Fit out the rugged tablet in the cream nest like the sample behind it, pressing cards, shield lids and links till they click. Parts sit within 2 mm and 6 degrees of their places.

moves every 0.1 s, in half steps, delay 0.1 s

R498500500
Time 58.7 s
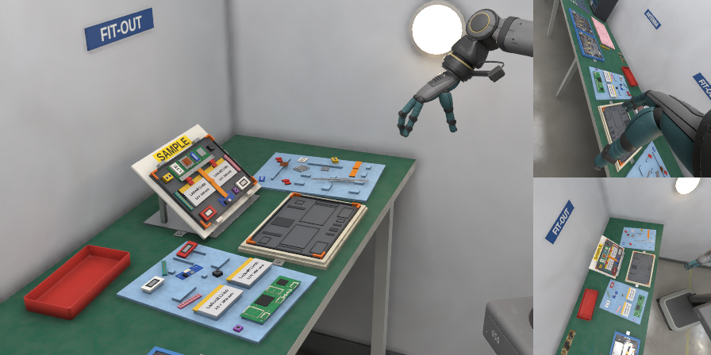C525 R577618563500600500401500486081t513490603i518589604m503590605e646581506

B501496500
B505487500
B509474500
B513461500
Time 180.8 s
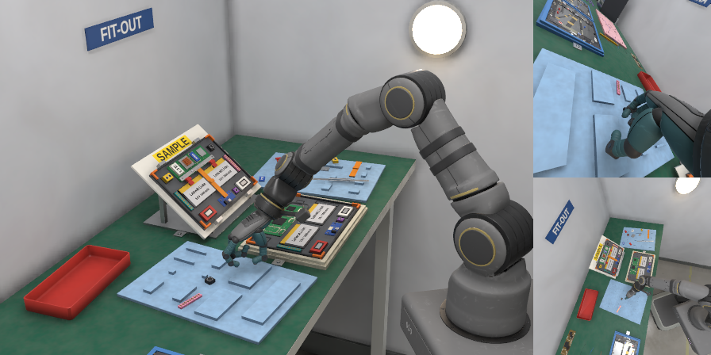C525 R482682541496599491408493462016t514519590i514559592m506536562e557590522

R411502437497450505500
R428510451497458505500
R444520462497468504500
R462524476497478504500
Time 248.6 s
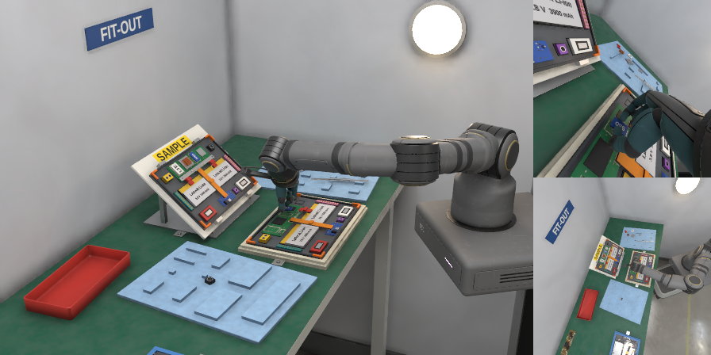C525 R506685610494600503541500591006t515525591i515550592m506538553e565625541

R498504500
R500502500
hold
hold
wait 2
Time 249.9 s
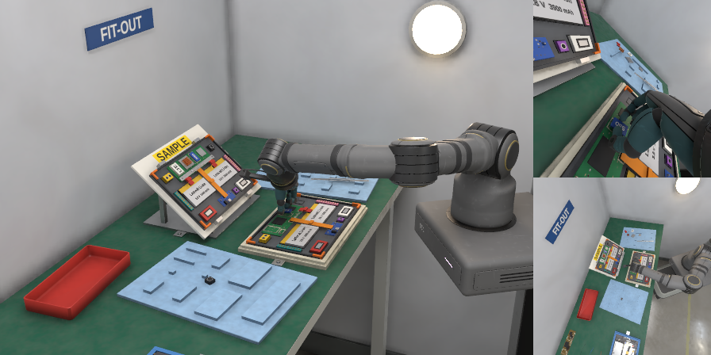C525 R506686610494600503543500590006t515525591i515550592m506538553e565626541

R500500502500512500500
R500500502500510500500
R500500502500506500500
R500504500
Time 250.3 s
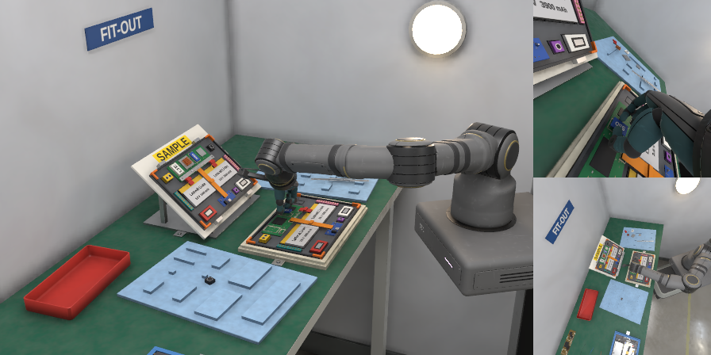C525 R506686610494600503548500588006t515525591i515550592m506538553e564627542

R500510502500502500500
R500514502
R500510502
R500504500
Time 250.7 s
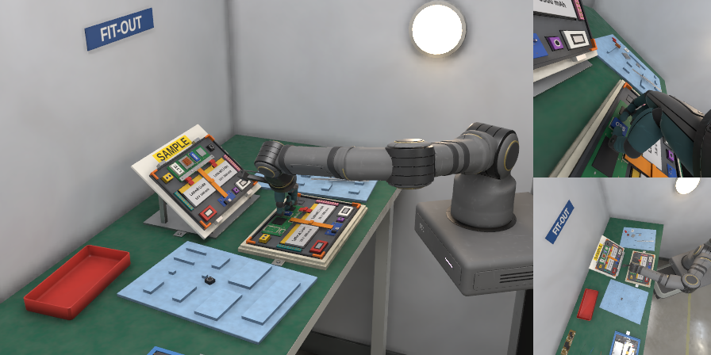C525 R506687610494600504549500587006t514525590i515550591m506538553e564628542

R500502500
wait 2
R500506500t501508497i501494498
R500512500t502514493i502488494m500500501
R500518500t503520488i504483489
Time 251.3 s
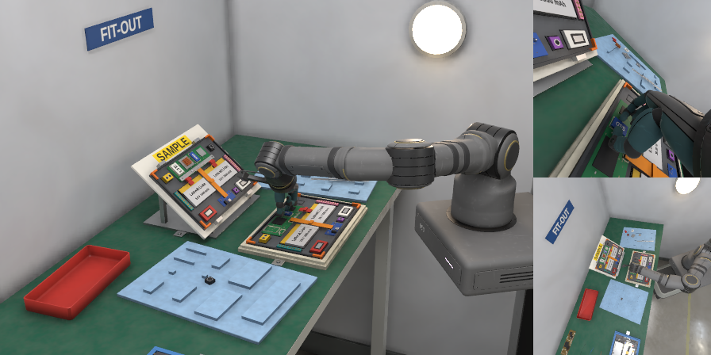C525 R506688610493600504549500587006t514526590i515550591m506538553e564628542

R500524502500500500500i504482489
R500528502m500500499
R500534502t503520490i504482489
R500536502
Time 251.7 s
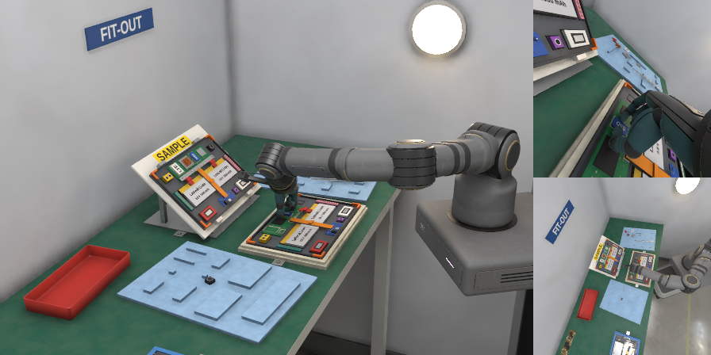C525 R506688610493600504548500588006t514526590i515550591m506538554e564628542

R500534502e498524498
R500524502e498520498
R500514502e500510498
R500506502
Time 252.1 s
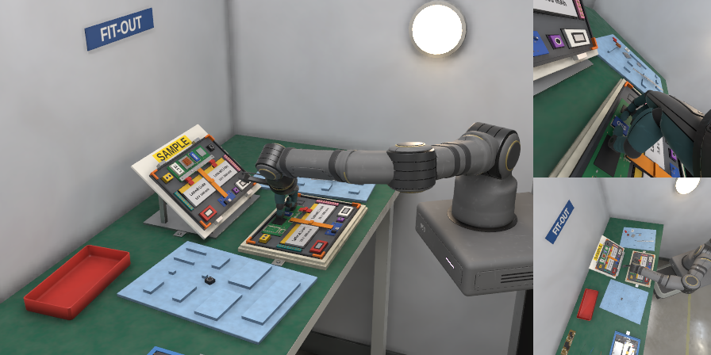C525 R506688610493600504548500588006t515526589i515551590m506538553e564629542

R500500502
R500500502
R500500502
hold
hold
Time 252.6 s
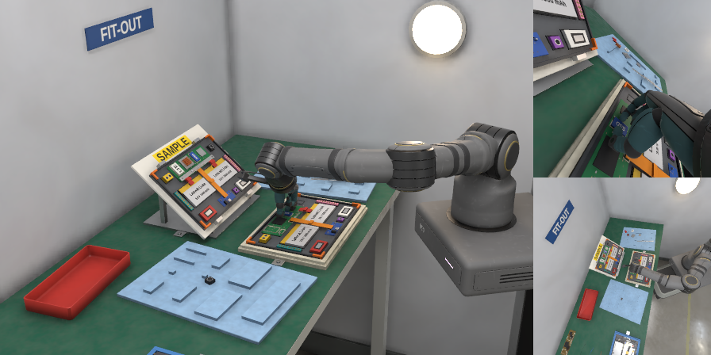C525 R506688610493600504549500587006t514526591i515550592m506538553e564629542

Rt501511495i502490494
R500500502t500500499i500499500
R500498502t500499500i500501500
R500496502t500498500i500502500
R500490502t500497500i500503500
R499482504t500497500i499505500m500499502
R499474516500496500500t500499500m500500505
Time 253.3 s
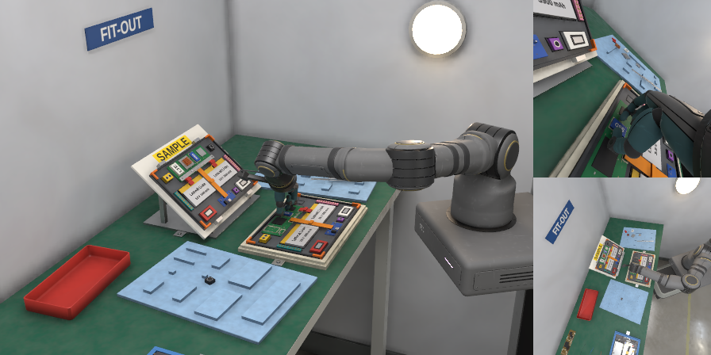C525 R506687610493600504549500587009t514523590i515552592m506538553e564628542

R499470536500492500500t500501500m500500505
R498476571500484500500m500500505
R497488604500476500500m500500504
R496498630500470500500m500499504
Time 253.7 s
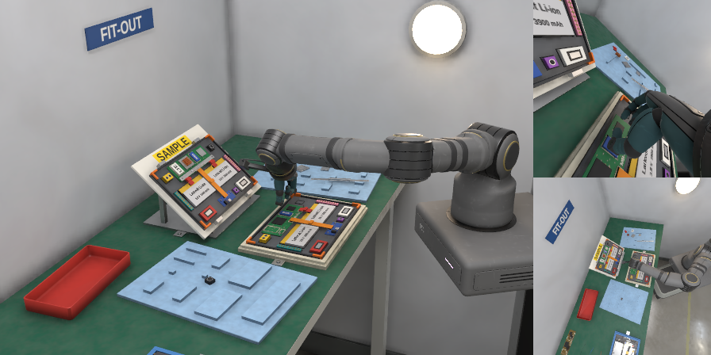C525 R506682618493600503543500590010t514523590i514555592m506537559e563625544

R497500644500468500500e461486572
R496500650500466500500
R495500652500466500500
R495500654502466500500
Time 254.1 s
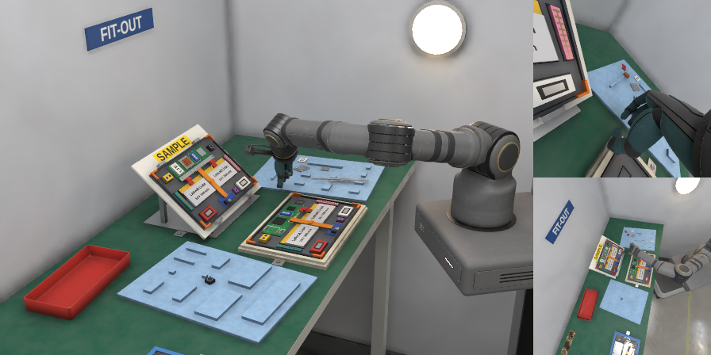C525 R505682643494600501524500597010t514523590i514555592m506536562e556622556

R495498654502466502500
R495498654500466502500
R496498650500466502500e495494634
R495498642502468502500e504504631
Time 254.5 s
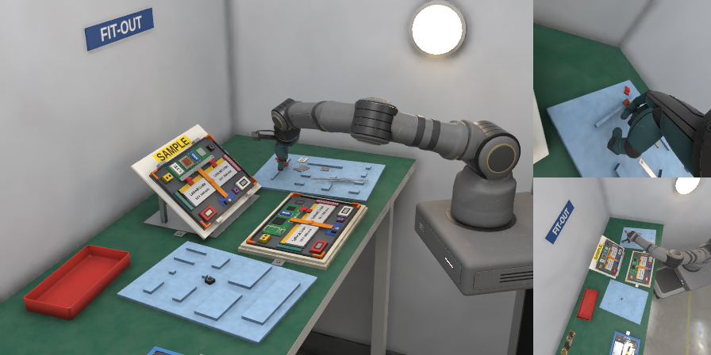C525 R504682671494600499504501600010t514523590i514555592m506536562e552619577

R497502626502470502500e510516620
R495512603502476500500e516522603
R496522579500482500500e517528585
R497526553500488502500e514524560
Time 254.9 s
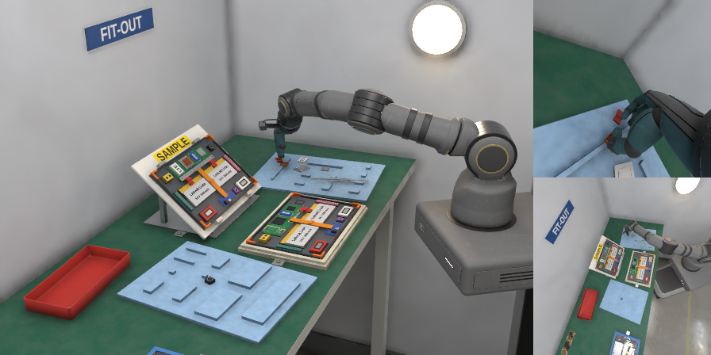C525 R504683692494600499487500599010t514523590i514555592m506536562e553621599

R499522535500492502500e508524538
R498514518e504516519
R498508510e504508511
R499504504502498500500e501502504
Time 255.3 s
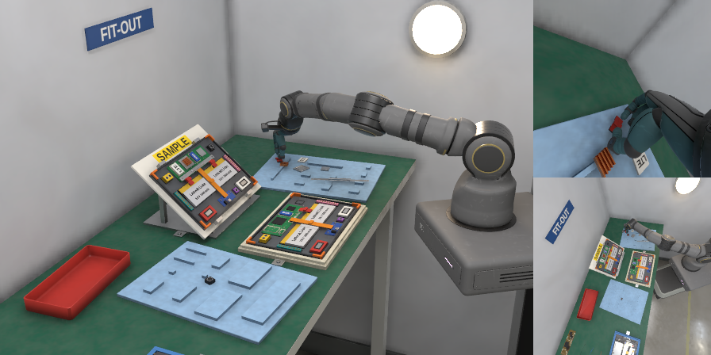C525 R504687698494600498482501598010t514523590i514555592m506536562e555625609

R500502502
hold
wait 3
R498500498
hold
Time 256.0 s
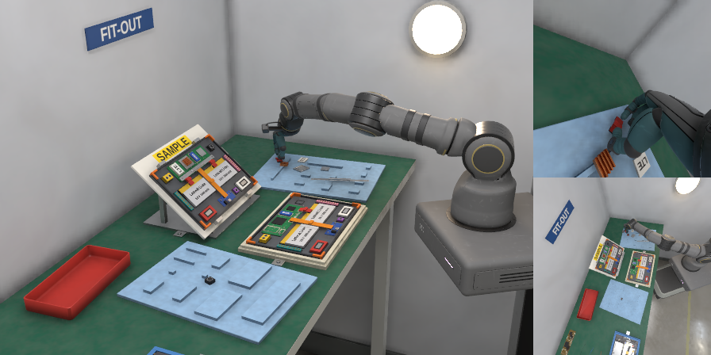C525 R504688699493600499481500598010t514523590i514555592m506536562e555625609

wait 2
Rt500502500i500497499
R500502502500500502500t500502499
R499506506t501508497i502491496m500500498
R498508508t500501500i500499500m499500500
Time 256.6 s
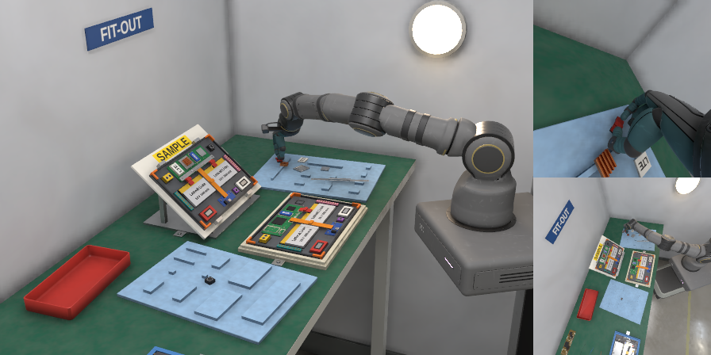C525 R503688699493600499481500598005t514526590i515552591m506536562e555626609

R499510506t501507497i501493497m500500499
R500510502t500498502i499503502m500500501
Rt500497501
Rt499497502
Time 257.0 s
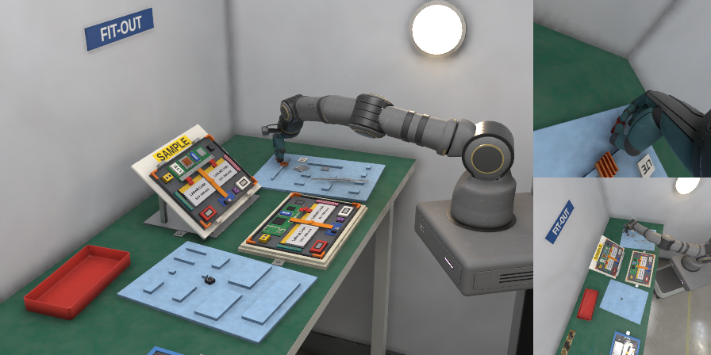C525 R503690700493600499481500598001t515529589i515549590m506536561e555627610

Rt500499501
R500500500
hold
Rt500504500i500496500
Rt500505500i501495500
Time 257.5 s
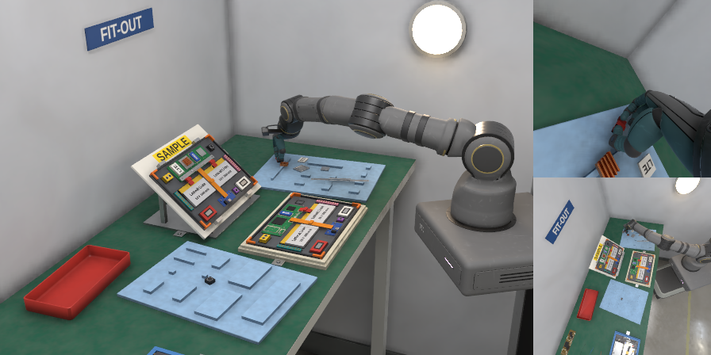C525 R503690700493600499481500598005t515527591i515552592m506536562e555627610

Rt500505500i501495500
Ri501495500
Rt500499500i500499500
Rt500501498i500497498
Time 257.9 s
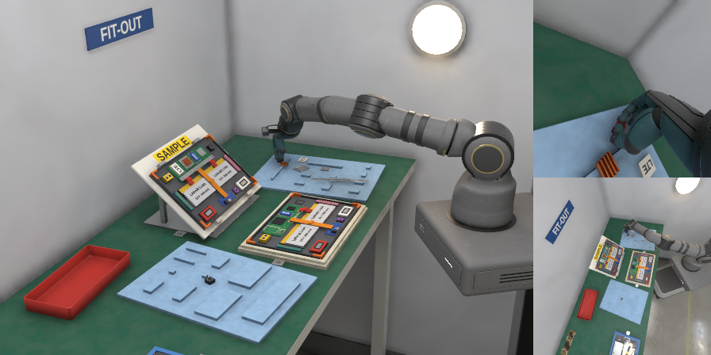C525 R503690700493600499481500598000t515531591i516548592m506536562e555627610

R500498498t500502497m500500498
R500488498t501504498i501496498m500500497
R499478496500498500500
R500466482500494500500t501505498i501496498m500500497
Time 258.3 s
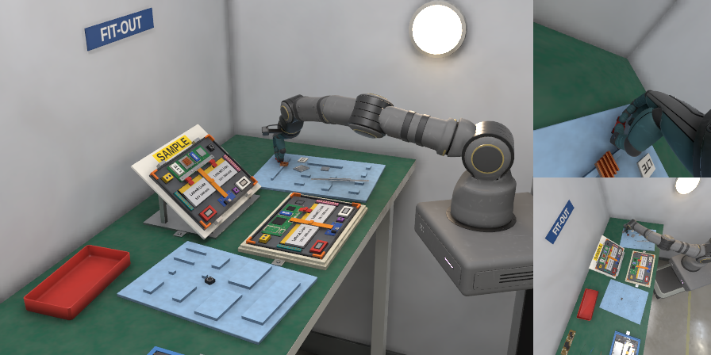C525 R503689700493600499481500598000t515530590i516547591m506536560e555627610

R500462459500490500500i501495498m500500497
R501460425500482500500
R503468395500476500500m500500497
R504480370500470500500
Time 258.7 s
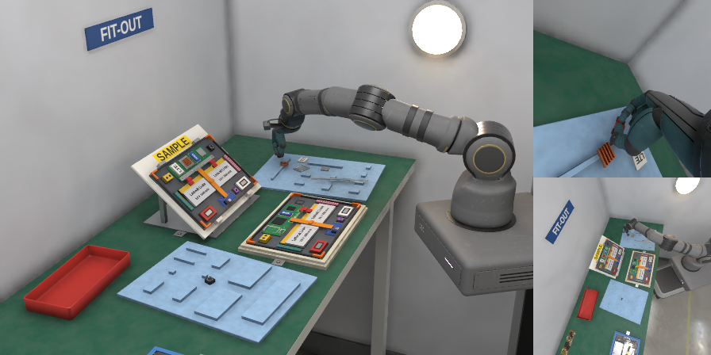C525 R503683693492600498476500597000t515530590i516547592m506536557e555618603

R505492358498466500500
R504498352498464498500i500495497m500501498e540416423
R504500352498464498500e547426430
R504500352500466498500e551432439
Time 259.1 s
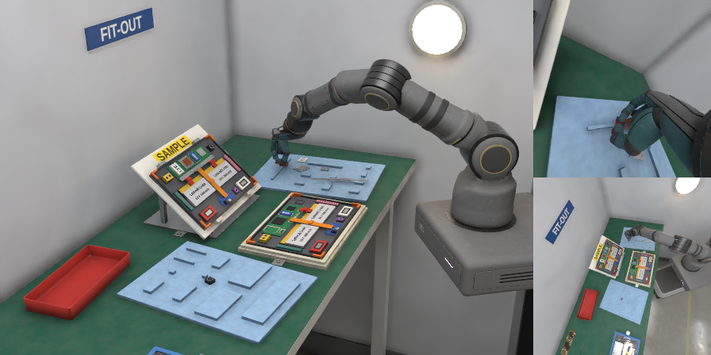C525 R504681666493600497454500589000t515530590i516547592m506537554e562598585

R503500354500466498500e557438450
R503500354498464500500e557446459
R501500353498464500500e557454463
R503500354498464500500
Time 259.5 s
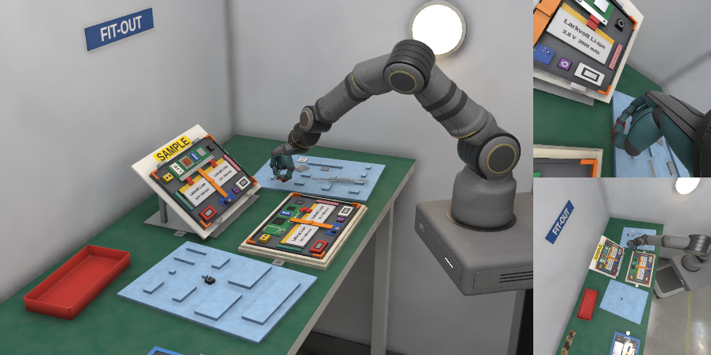C525 R505681639494600496436499577000t515530590i516546592m506537553e572588577

R503500354500466498500
R503500354500466498500
R503500358500466498500
R503500368498468500500
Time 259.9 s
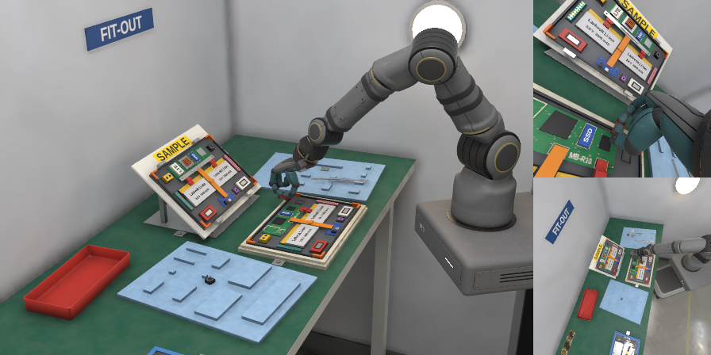C525 R505681616495600495423499563000t515530590i516546592m506537553e579584571

R501502384498472500500
R501508406498476500500
R500514429498482500500
R499518453498488500500
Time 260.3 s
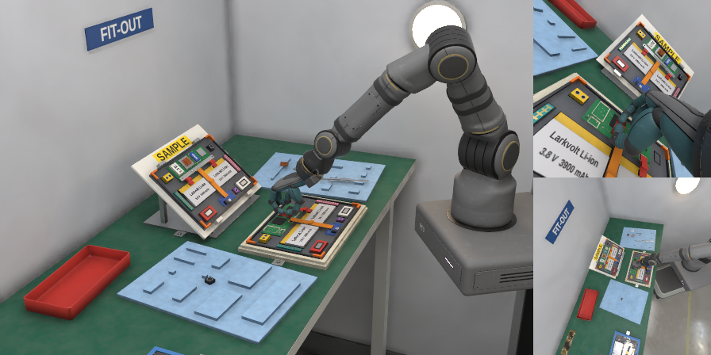C525 R505681594496600494412500548000t515530590i516546592m506537553e585582566

R500518471
R499512485500496500500
R499508494
R500504498
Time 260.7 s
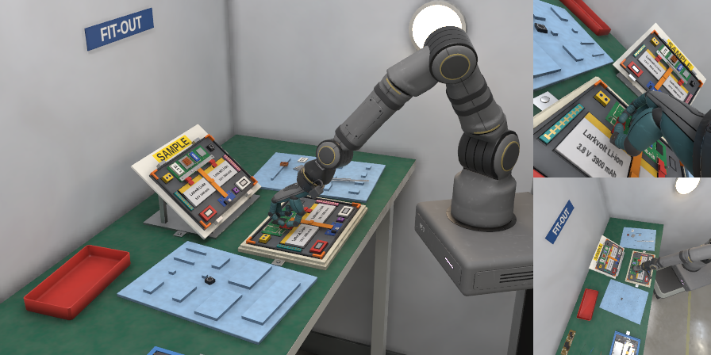C525 R505684587497600493410500543000t515530590i516546592m506537553e584582566

hold
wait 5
R498500502
hold
hold
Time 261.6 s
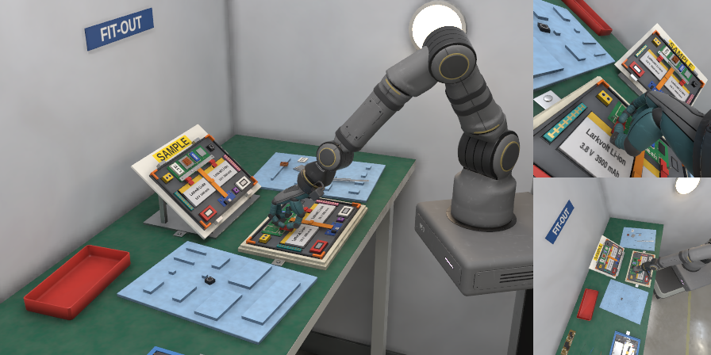C525 R506685587497600494410500543000t515530590i516546592m506537553e584582566

R500500502
hold
hold
R500496500492504498500
R500494500482512496500
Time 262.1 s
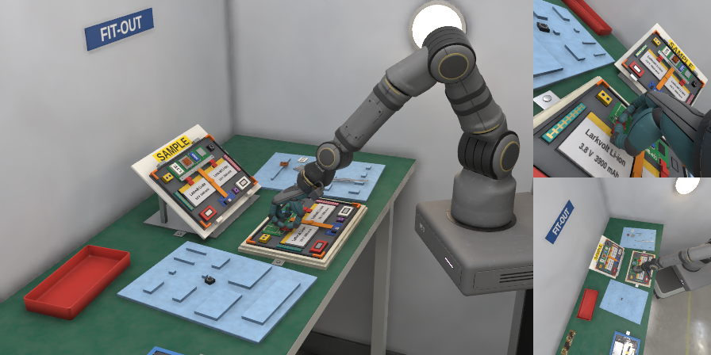C525 R505685587497600493410500543000t515530590i516546592m506537553e584582566

R500494500480514496500
R500496500485512495500
R500500500
R500506500496502499500
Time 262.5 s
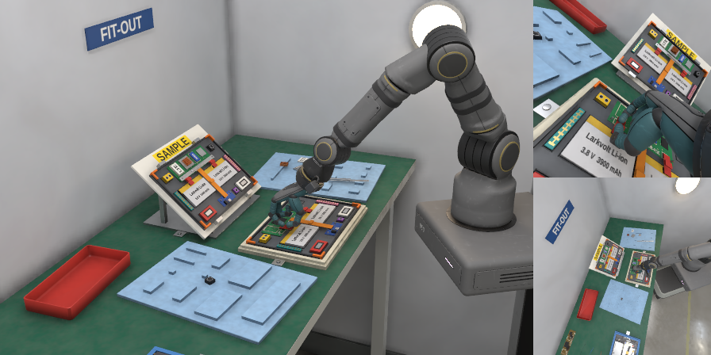C525 R506684587499599483413507549000t515530590i516546592m506537553e584582568

R500512500
R500512502
hold
hold
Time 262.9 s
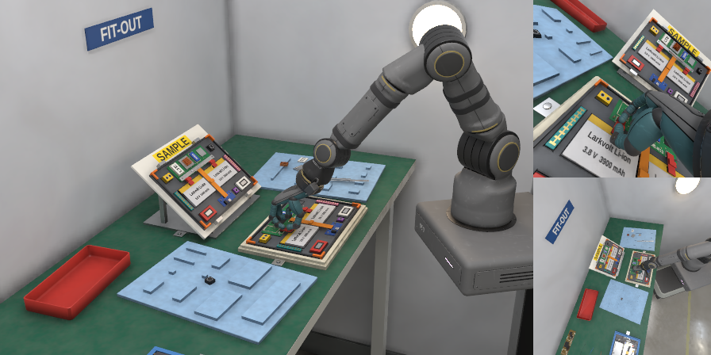C525 R506686586498598482413507549000t515530590i516546592m506537553e583582569

hold
hold
R500502500
R500504500
R500504500t500505499i501494496
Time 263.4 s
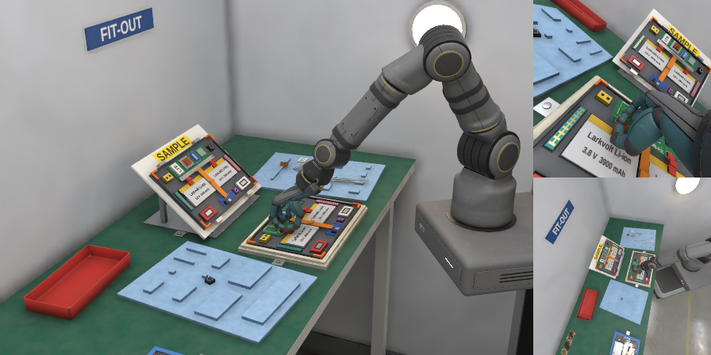C525 R506686586498598482413507549000t515530590i515547592m506537553e583582570

hold
R500502500
hold
hold
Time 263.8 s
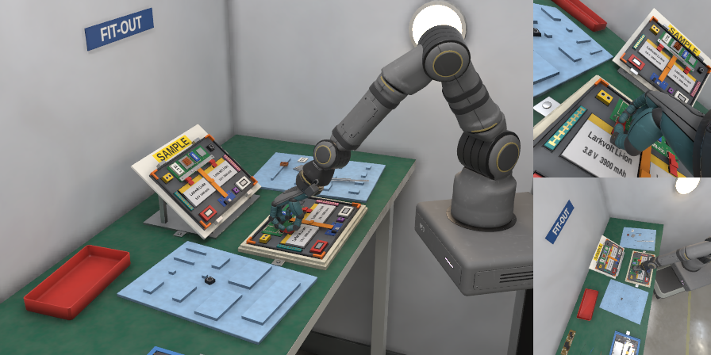C525 R506687586498598482413507549000t515530591i515546592m506537553e582582570

R500506500t501506497
R500512500t501507497i502492495
R500518500
R500524500
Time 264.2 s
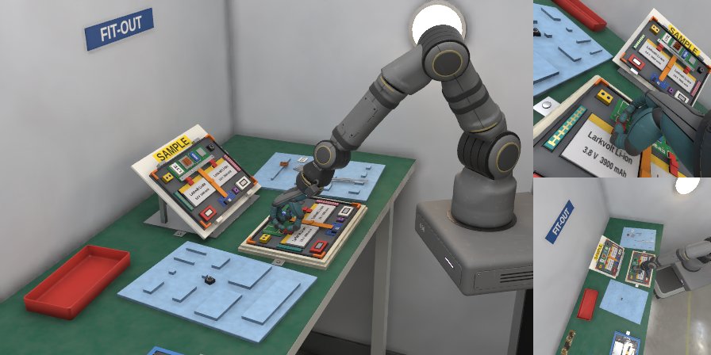C525 R506687587498598482413507550000t515530590i517546591m506537553e582582570

R498526498
R500530498t500508497i499494497
R500530498
hold
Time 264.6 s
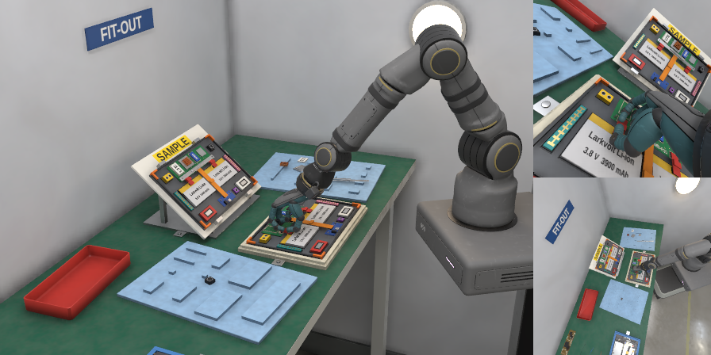C525 R505688586497598482413506549001t514528588i516546589m506537553e581582573

R504520501
R504510501
R504500501
R504494501
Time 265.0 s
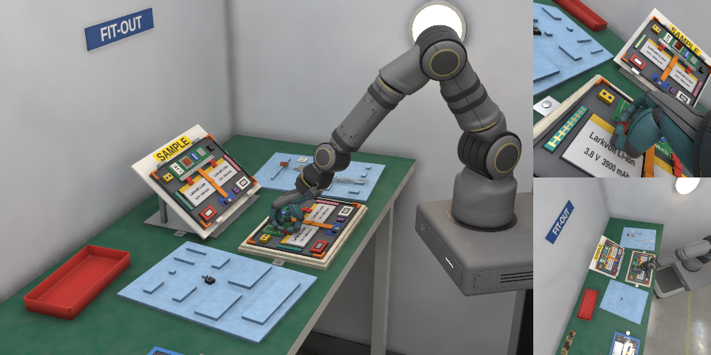C525 R505688586497598483413506549000t514529589i516546589m506537553e581582572

hold
R502496502
Ri502492496
hold
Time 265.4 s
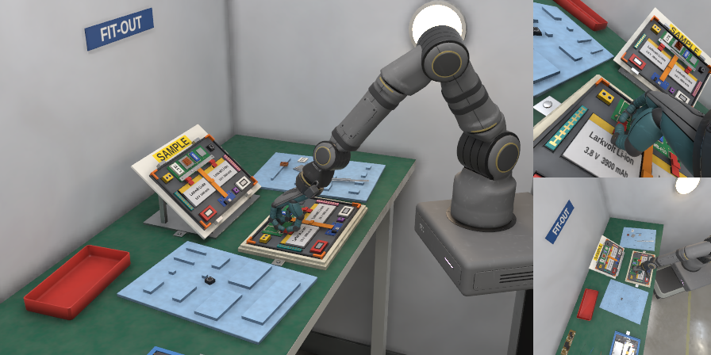C525 R506687586498598482413507549000t514530590i516547591m506537553e582582570

hold
Rt501506497i500494496
R500498500t500502499i499498499
R500496500t499499500i499501500
R500494500t500498500i500502500
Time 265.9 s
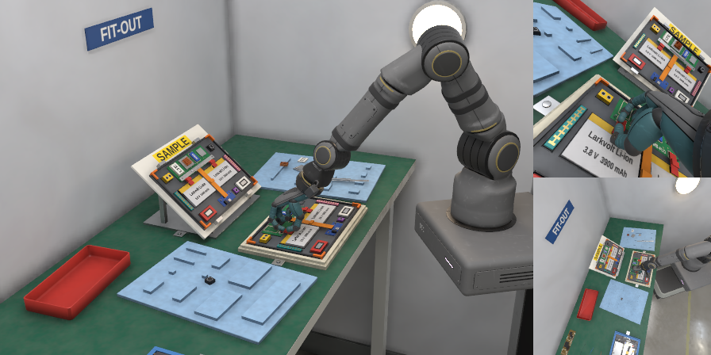C525 R506687586498598482413507549000t515530590i517546591m506537553e582582570

R500488500t500497500i500503500
R500484502t500495500i499506500m500500502
R501478516t499491500i498510500m500500505
R503476535t500492501i498509500m500499506
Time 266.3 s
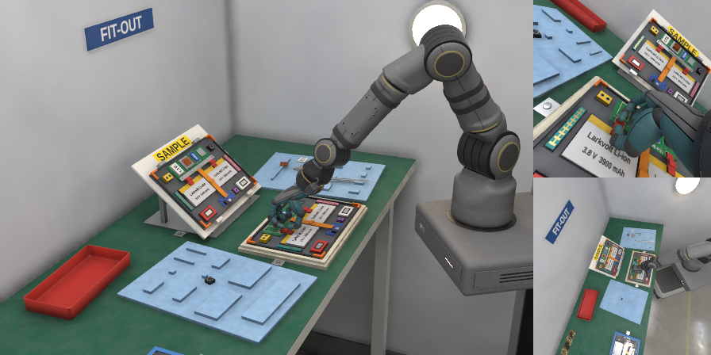C525 R506685586498598482413507549003t514528590i517550591m506537554e583582569

R508482569502500500500t500495500i498506500m500499506
R512490599502498500500m500500504
R517498626504498499500m500500503e499494586
R519498639504498501500e498498587
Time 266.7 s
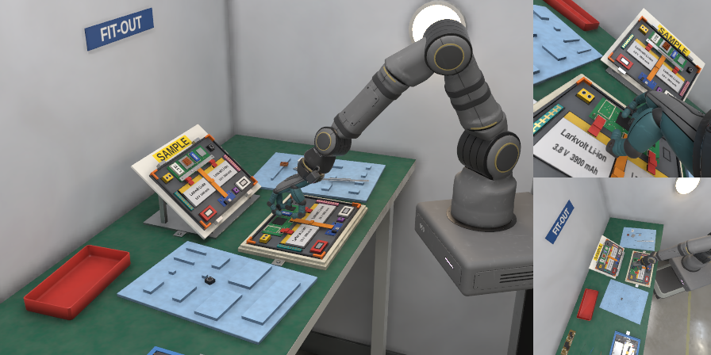C525 R507682599498599483413507549014t514520590i514558591m506536561e585579580

R517500644504498501500e499504584
R519498647504498501500
R519500649506498501500
R521500647506498501500
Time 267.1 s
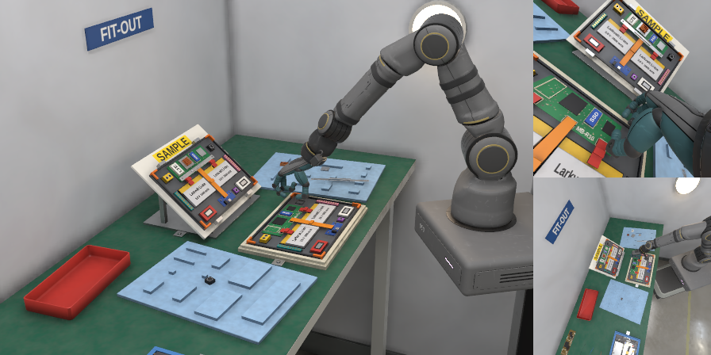C525 R510682622498599485412506548015t514520590i514558591m506536562e584580591

R521500647506498501500
R521500645
R519500645504498501500
R519500645506498501500
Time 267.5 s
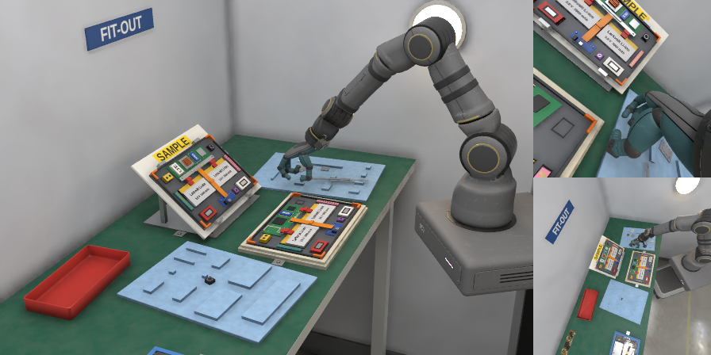C525 R514682648498599488412504547015t514520590i514559591m506536562e583584602

R519500645506498501500
R520500643506498501500
R518502632504498501500
R514508619504498501500
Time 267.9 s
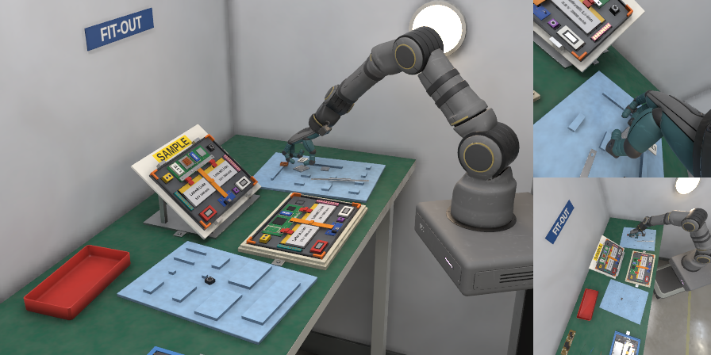C525 R518682674498600491411502545015t514520590i514559591m506536562e579592614

R513518597504498501500
R509526575
R506524550
R504520531
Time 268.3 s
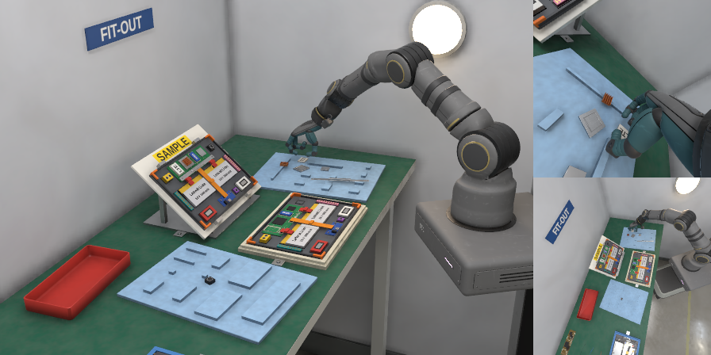C525 R520685693498600492410501544015t514520590i514559591m506536562e578603625

R501514516
R500510508502500500500
hold
hold
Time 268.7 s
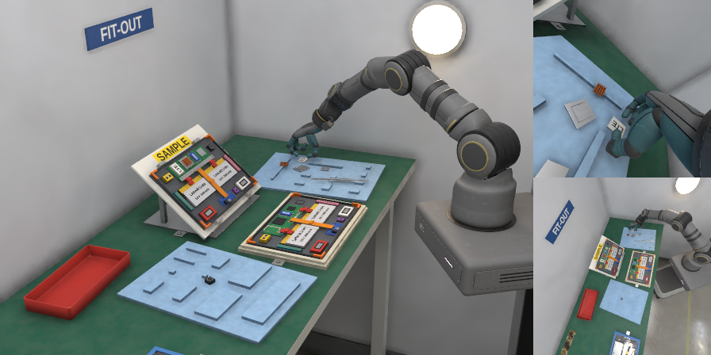C525 R521688697497600493410501544015t514520590i514559591m506536562e578607628

hold
R498500500
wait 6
R500498498
hold
hold
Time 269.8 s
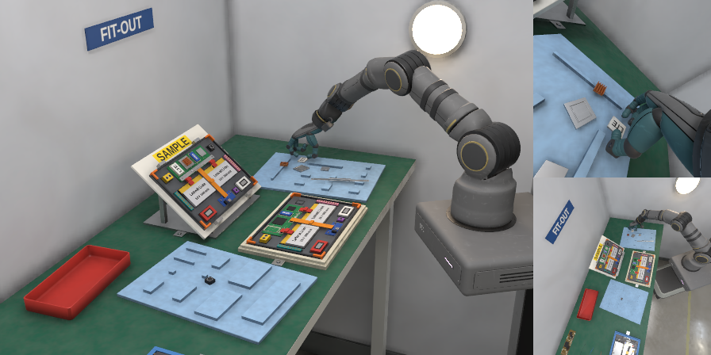C525 R521688698497600493410501544015t514520590i514559591m506536562e578608628

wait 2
R498504500
R498508500
R498512500
R500512500
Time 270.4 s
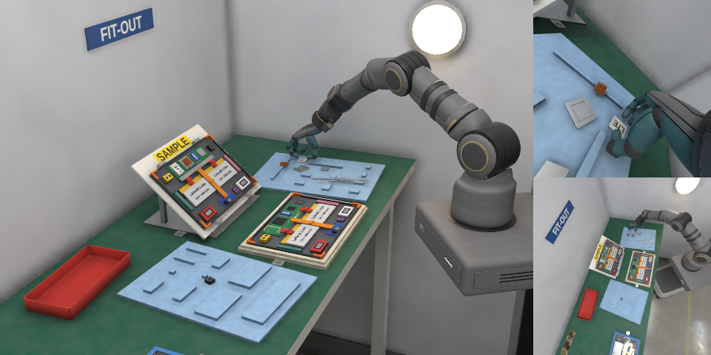C525 R521689697497600493410501544015t514520590i514559591m506536562e578608628

R500508500
hold
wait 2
Rt500505500i500495500
hold
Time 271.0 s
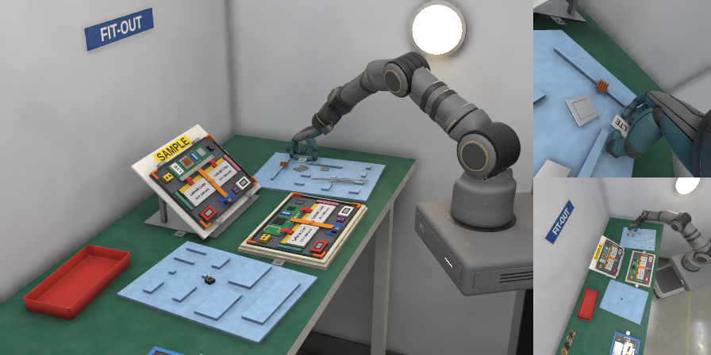C525 R521691698497600493410501544015t514520590i514559591m506536562e578609629

hold
Ri500495500
Rt500499499i500498499
Rt500501498i501496498m500500498
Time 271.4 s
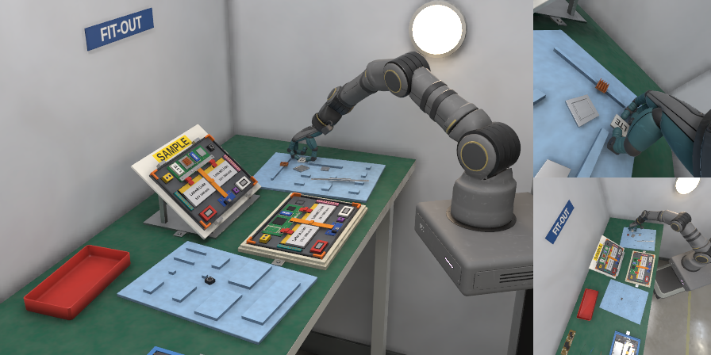C525 R521690698497600493410501544009t514524591i514554592m506536562e578609629

Rm500500497
Rt501505499i501496499
R498496500m500500497
R498486500i500495498m500500497
